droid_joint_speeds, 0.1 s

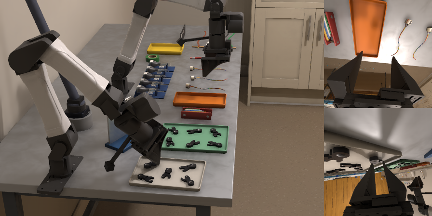R joints 5 -17 150 13 61 -34, 318 -215 21, 45 53 -72, -75 67 3, 24. L joints 1 22 80 76 91 1, 396 296 113, 4 2 -100, 0 100 2, 75. Camera 654 -1544 827, -21 88 -42, 98 22 -2

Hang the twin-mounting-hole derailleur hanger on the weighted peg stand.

[0.00, -0.26, -0.33, 0.56, 0.00, 0.00, 0.81, 0.00, 0.00, 0.00, 0.00, 0.00, 0.00, 0.00]
